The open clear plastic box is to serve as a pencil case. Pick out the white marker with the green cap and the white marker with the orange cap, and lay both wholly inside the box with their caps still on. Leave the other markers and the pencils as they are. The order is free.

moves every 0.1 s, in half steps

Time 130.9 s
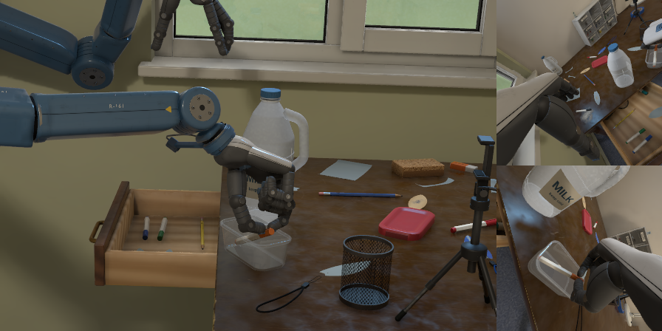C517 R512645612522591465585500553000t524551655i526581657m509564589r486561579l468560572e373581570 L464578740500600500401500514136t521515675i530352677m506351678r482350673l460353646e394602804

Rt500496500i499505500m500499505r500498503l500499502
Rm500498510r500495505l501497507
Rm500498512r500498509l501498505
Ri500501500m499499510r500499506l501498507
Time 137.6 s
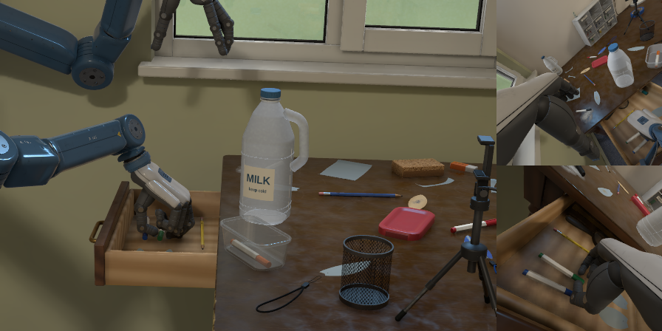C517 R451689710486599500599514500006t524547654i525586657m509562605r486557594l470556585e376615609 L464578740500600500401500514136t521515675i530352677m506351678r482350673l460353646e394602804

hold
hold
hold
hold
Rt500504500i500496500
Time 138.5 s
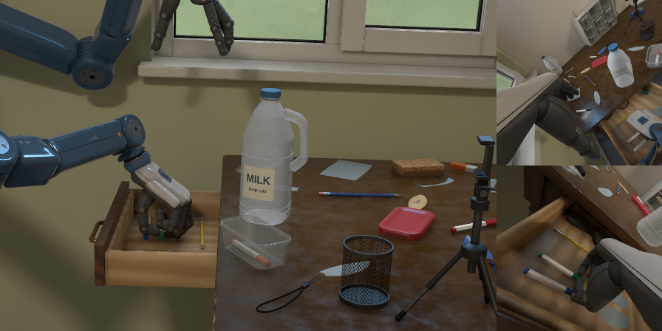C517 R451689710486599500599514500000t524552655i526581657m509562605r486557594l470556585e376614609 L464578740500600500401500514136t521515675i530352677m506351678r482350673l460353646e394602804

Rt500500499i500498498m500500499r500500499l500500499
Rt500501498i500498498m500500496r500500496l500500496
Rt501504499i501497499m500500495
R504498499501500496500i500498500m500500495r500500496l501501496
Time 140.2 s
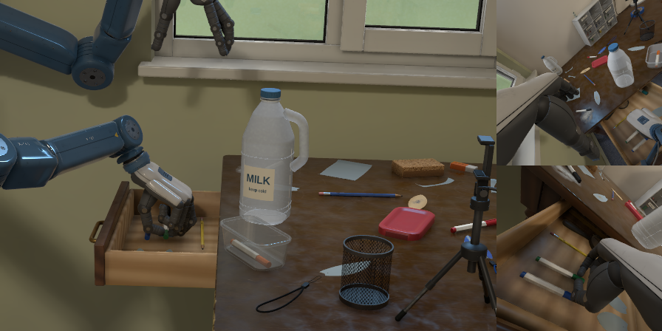C517 R454688710493600501600507500000t524552654i526580656m509563592r486560582l469559574e375615608 L464578740500600500401500514136t521515675i530352677m506351678r482350673l460353646e394602804

R497426499m500501498e518468496
R497406499t501506497e523458492
R501392491e523452488
R503388478e521452480
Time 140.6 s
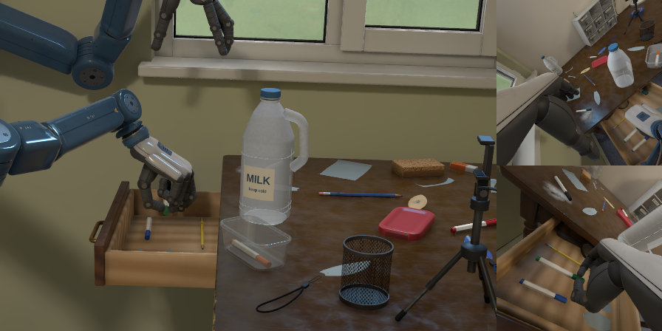C517 R454671709494600501600506500000t524552654i526580656m509564590r486560580l469559573e379608605 L464578740500600500401500514136t521515675i530352677m506351678r482350673l460353646e394602804

R503390461e517450469
R505398447498498501500
R508410430496494501500
R509420416492490501500
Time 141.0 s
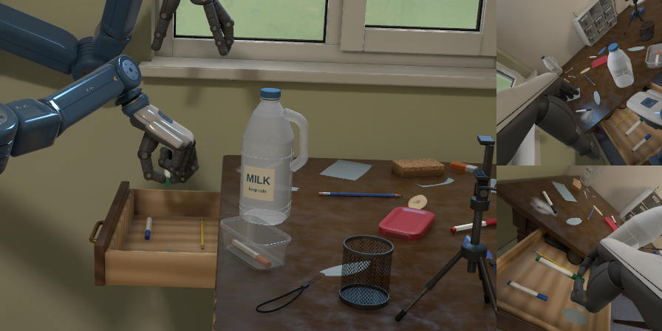C517 R456650699495600499600505501000t524552654i526580656m509564590r486560580l469559573e380598596 L464578740500600500401500514136t521515675i530352677m506351678r482350673l460353646e394602803

R509436404489486498500e491452431
R510446399488484496500e483456426
R512454394488482496500e475460422
R512456394488482496500e473462427
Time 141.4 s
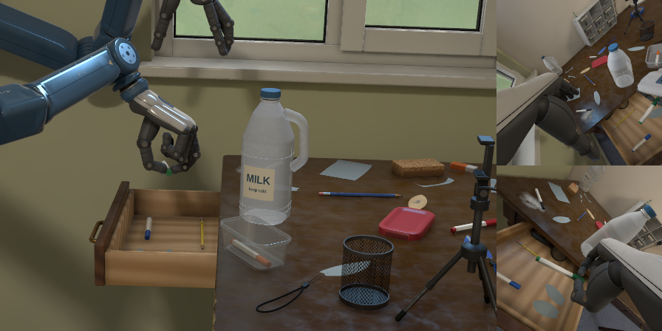C517 R458639679498600491599503512000t524552654i526580656m509564590r486560580l469559573e377589581 L464578740500600500401500514136t521515675i530352677m506351678r482350673l460353646e394602804

R516460393488482496500e472462431
R523462395488482496500
R533466398488484496500
R542468401488484496500
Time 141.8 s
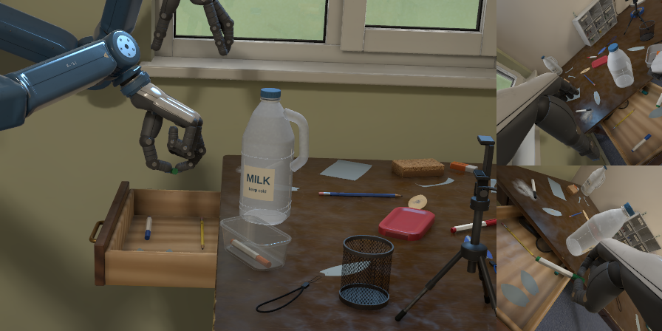C517 R464632658504598482597501524000t524552654i526580656m509564590r486560580l469559573e370582567 L464578740500600500401500514136t521515675i530352677m506351678r482350673l460353646e394602804

R550476405488484496500
R559478408487482494500e486472473
R568484415487482494500e495474485
R576486419487482494500
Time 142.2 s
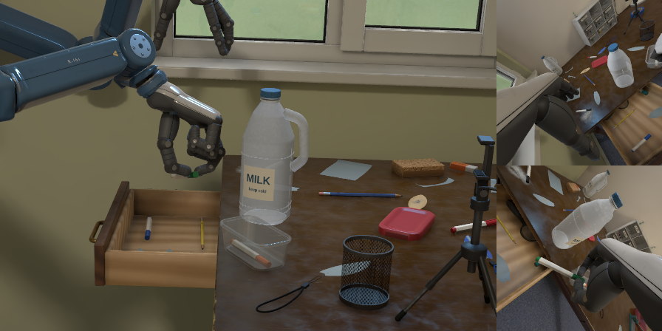C517 R476628639509596474593501536000t524552654i526580656m509564590r486560580l469559573e367576560 L464578740500600500401500514136t521515675i530352677m506351678r482350673l460353646e394602804

R580488426489482491500
R581490428489482491500
R581492428489484491500
R581490428489486493500
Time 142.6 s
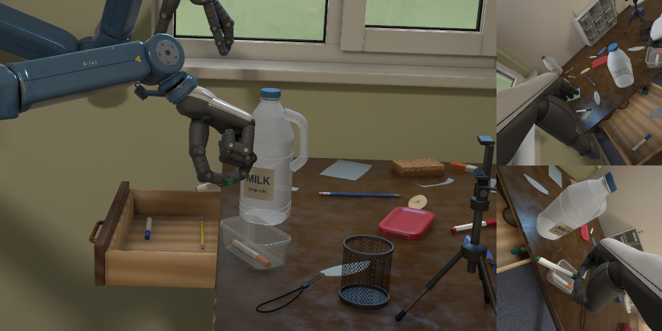C517 R491626625515594468589501546000t524552654i526580656m509564590r486560580l469559573e368573561 L464578740500600500401500514136t521515675i530352677m506351678r482350673l460353646e394602804

R577494434491488492500e521492524
R567500441496492493500e521494524
R549510458498496494500
R533516472
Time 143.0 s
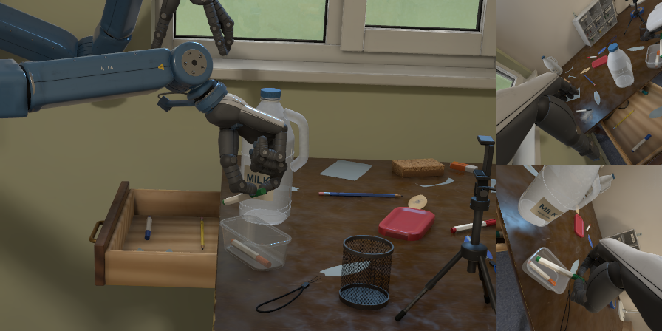C517 R508626611520591465585501553000t524552654i526580656m509564590r486560580l469559573e372571565 L464578740500600500401500514136t521515675i530352677m506351678r482350673l460353646e394602804

R514514487
hold
hold
hold
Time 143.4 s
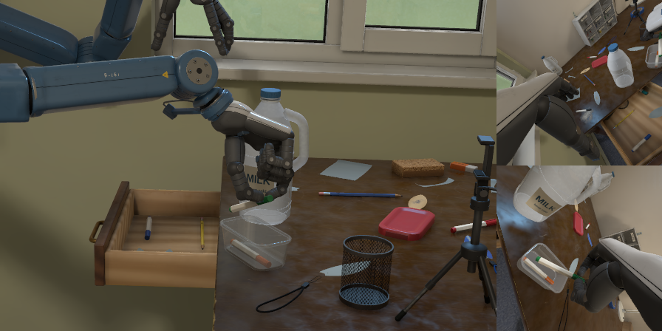C517 R510628609521591465585500553000t524552654i526580656m509564590r486560580l469559573e372572566 L464578740500600500401500514136t521515675i530352677m506351678r482350673l460353646e394602804

hold
hold
R497498503
R498498505
Rt502507497m500500499r500501499l501501499
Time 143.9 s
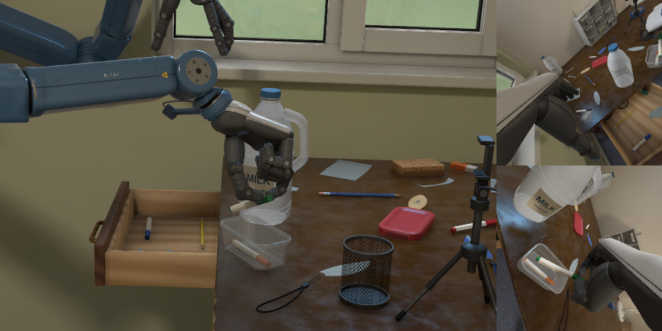C517 R510628609522591465585500553000t524552654i526580656m509564590r486560580l469559573e372573566 L464578740500600500401500514136t521515675i530352677m506351678r482350673l460353646e394602804

hold
hold
hold
hold
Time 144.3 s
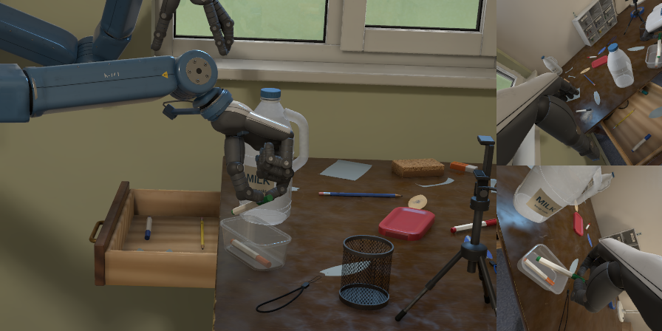C517 R510628609522591465585500553000t525552654i526580656m509564589r486561579l469560572e372573566 L464578740500600500401500514136t521515675i530352677m506351678r482350673l460353646e394602804

hold
R501518504
R505540509500502500500
R506556513500506500500
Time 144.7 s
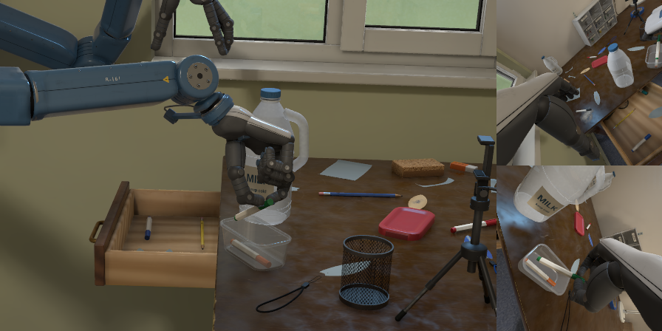C517 R510631610522591465585500553000t525552654i526580656m509564589r486561579l469560572e373574567 L464578740500600500401500514136t521515675i530352677m506351678r482350673l460353646e394602804

R506554513499508498500
R501548510499506498500
R498540507t501507496i500496499
R496528501499502498500
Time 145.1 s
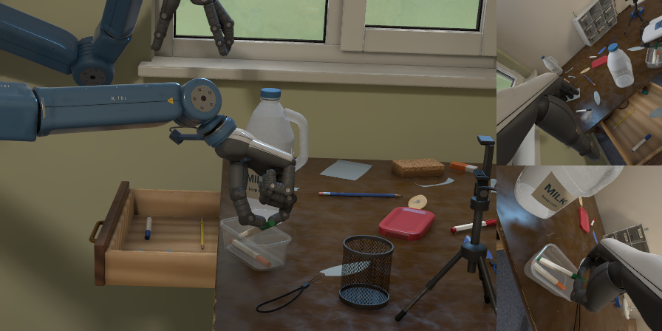C517 R512642612520591464587500549000t525552654i526580656m509564589r486561579l469560572e374580571 L464578740500600500401500514136t521515675i530352677m506351678r482350673l460353646e394602804

R496518501e506506513
R494510502
hold
hold
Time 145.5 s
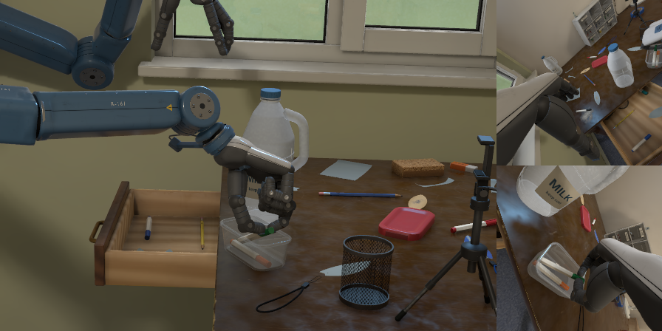C517 R511646613520591464588500548000t525552654i526580657m509564589r486561579l469560572e374580571 L464578740500600500401500514136t521515675i530352677m506351678r482350673l460353646e394602804

hold
hold
hold
R497496499
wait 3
R497496499t501505497i501497499
R497494499t500502499i500499500
Rt500499500i500501500
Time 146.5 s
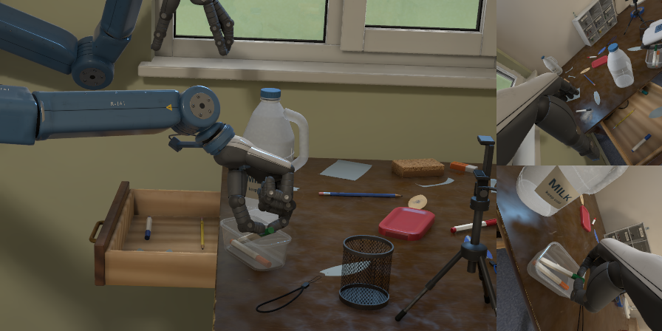C517 R511645612520591464588500548000t525552654i526580657m509564589r486561579l469560572e374580571 L464578740500600500401500514136t521515675i530352677m506351678r482350673l460353646e394602804

R498494501
Rt500499500i500501500
Rt500499500i500501500
Rt500497500i499504500m500499504r500499502l500499502
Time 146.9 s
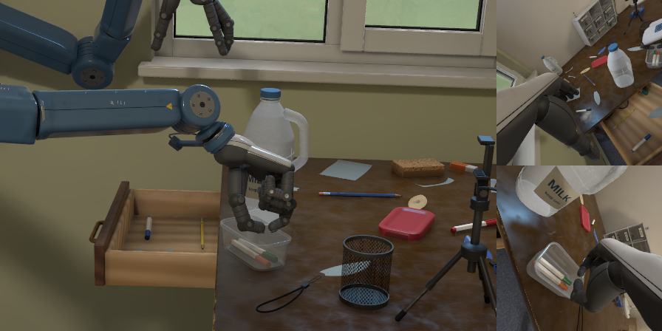C517 R512645612520591464588500548001t525551654i526582657m509564589r486561579l469560572e374580571 L464578740500600500401500514136t521515675i530352677m506351678r482350673l460353646e394602804

Rt500496500i500505499m500499508r500495505l501496504
Rm500499508r500497508l500498506
R496494501i500501500m500500509r500499505l501497505
R496476501m500499508r500500503l501499507
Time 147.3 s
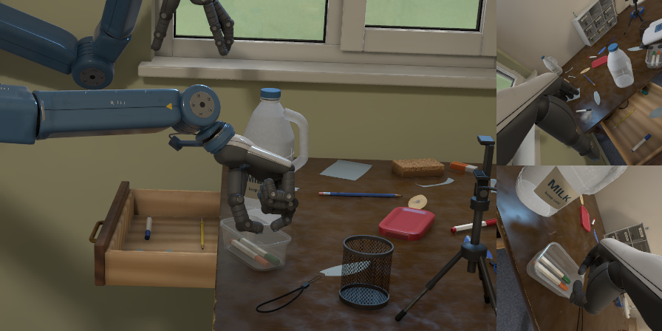C517 R511645612520591464588500548006t525547654i526586656m509563598r486558587l469557578e374580571 L464578740500600500401500514136t521515675i530352677m506351678r482350673l460353646e394602804

R496454499m500498506r500500503l501499506
R492426494m500500503l501500505
R482412489m500500502r500500503
R464408481r500500503
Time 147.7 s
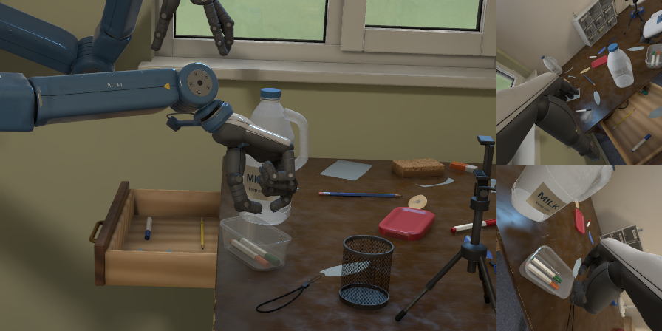C517 R510632611521591464587499548006t525547654i525586657m509562604r486557590l470555584e373575567 L464578740500600500401500514136t521515675i530352677m506351678r482350673l460353646e394602804

R448418471r500500503e477462457
R440434468r500500503e469470453
R443452469
R454470476
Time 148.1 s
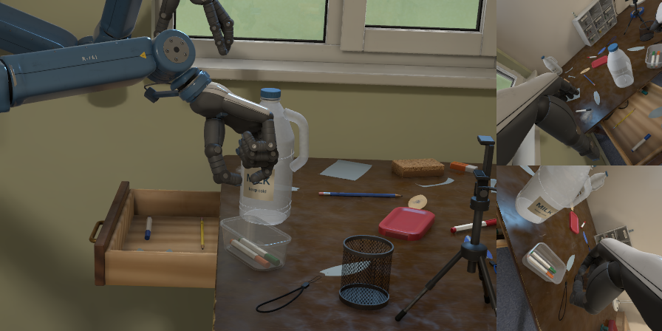C517 R499619606522591464587499549006t525547654i525586657m509561605r486557594l470556585e365569556 L464578740500600500401500514136t521515675i530352677m506351678r482350673l460353646e394602804

R466478482
R480488492
R490494497
hold
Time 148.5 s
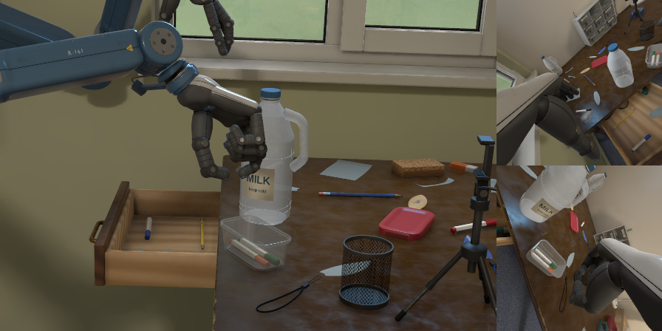C517 R495616603521591464587499549006t525547654i525586657m509561605r486557594l470556585e362568553 L464578740500600500401500514136t521515675i530352677m506351678r482350673l460353646e394602804

hold
hold
hold
hold
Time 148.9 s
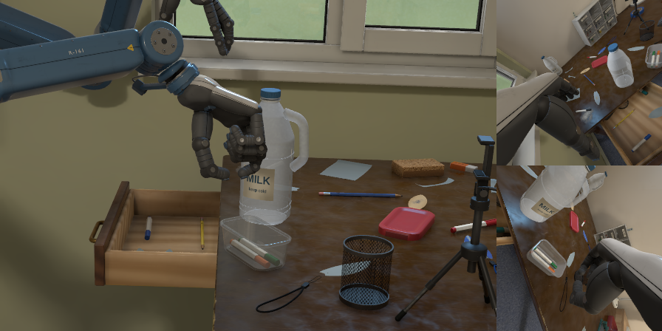C517 R495616603520591464587500548006t525547654i525586657m509561605r486557594l470556585e362568553 L464578740500600500401500514136t521515675i530352677m506351678r482350673l460353646e394602804

R498498501
hold
hold
hold
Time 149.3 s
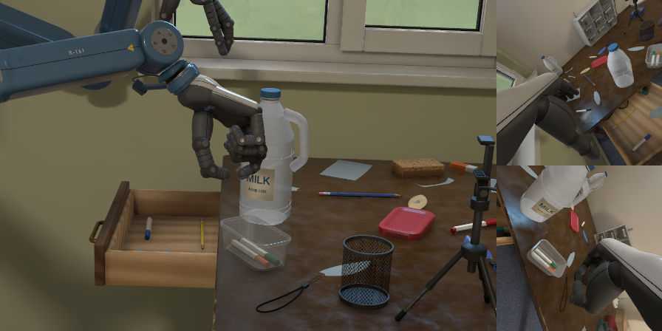C517 R495616603520591464587500548006t525547654i525586657m509561605r486557594l470556585e362568553 L464578740500600500401500514136t521515675i530352677m506351678r482350673l460353646e394602804

done
